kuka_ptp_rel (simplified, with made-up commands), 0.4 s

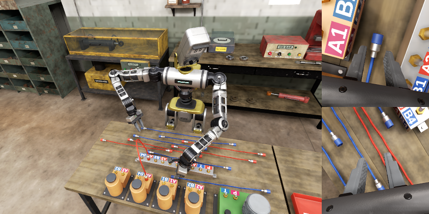R joints 75 82 -90 127 -89 59 -30, 347 -246 959, 12 38 -92, 95 -31 0, 29. L joints 54 11 -51 55 60 -80 -54, 560 61 856, 4 -32 -95, -99 -11 0, 29. Torso joints 469. Base. Camera 1146 199 1838, -74 -27 -62, -29 95 -6

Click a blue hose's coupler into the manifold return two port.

R: PTP_REL {A1 -0.04, A2 0.07, A3 -0.02, A4 -0.07, A5 0.08, A6 -0.07, A7 -0.17}
L: PTP_REL {A1 -6.01, A2 1.46, A3 6.54, A4 -3.22, A5 7.76, A6 8.29, A7 -11.27}
